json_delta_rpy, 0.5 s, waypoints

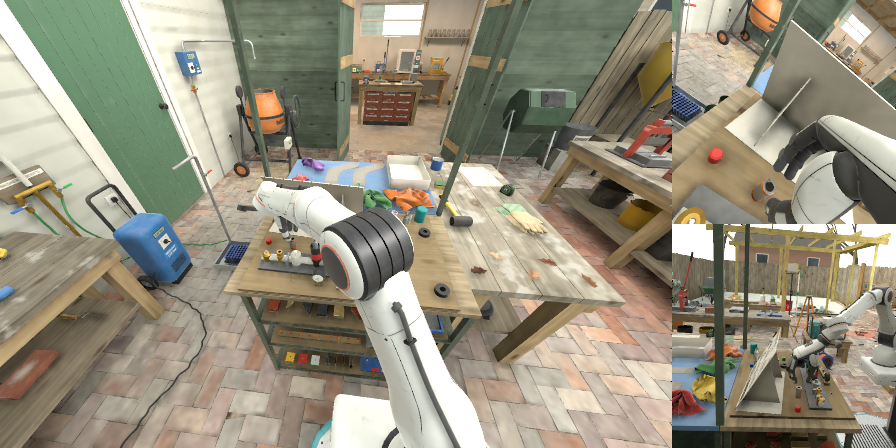R 674 424 107, 2 -1 -100, 100 -2 2, 38, tips 21 37 177, 34 97 179, 9 96 178, -14 57 94, -30 56 85. Base. Head 6 40. Camera 27 168 711, 76 9 -64, 11 -99 0

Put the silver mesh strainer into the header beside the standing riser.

{"arm": {"position": {"x": 7.9, "y": 2.1, "z": -10.9}, "rotation": {"roll": 0.6, "pitch": -0.6, "yaw": 0.2}, "thumb": {"thumb_x": 0.2, "thumb_y": 0.0, "thumb_z": 0.0}, "index": {"index_x": 0.0, "index_y": 0.1, "index_z": 0.0}, "middle": {"middle_x": -0.1, "middle_y": -0.7, "middle_z": -0.1}, "ring": {"ring_x": -0.1, "ring_y": 0.1, "ring_z": -0.6}, "little": {"little_x": -0.1, "little_y": -0.2, "little_z": -0.3}}, "base": {"forward": -0.1, "left": 0.2, "turn_left": 0.0}}
